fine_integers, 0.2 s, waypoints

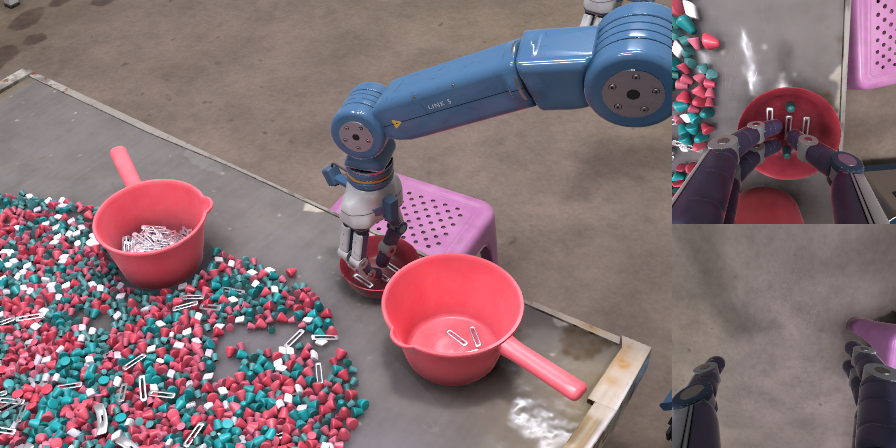R 658 -225 22, 0 0 -100, 0 100 0, 126, tips 0 -75 146, 12 74 147, -12 74 147. L 658 438 33, 0 0 -100, -16 -99 0, 4, tips 0 11 145, 12 -10 146, -12 -10 146. Camera 89 1127 891, 51 -55 -66, -78 -62 -8
65844,-22481,2229,-1,-31385,2,12610,0,-7487,14559,1152,7361,14675,-1151,7361,14675,65777,43817,3278,-31273,2466,45,391,0,1103,14520,1151,-1011,14636,-1152,-986,14620

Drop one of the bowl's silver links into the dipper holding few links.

65845,-22485,2226,-1,-31399,2,12610,0,-7487,14559,1151,7360,14675,-1152,7360,14675,65813,43815,2122,-31259,2475,-12,429,0,1133,14532,1151,-1046,14650,-1152,-1021,14633
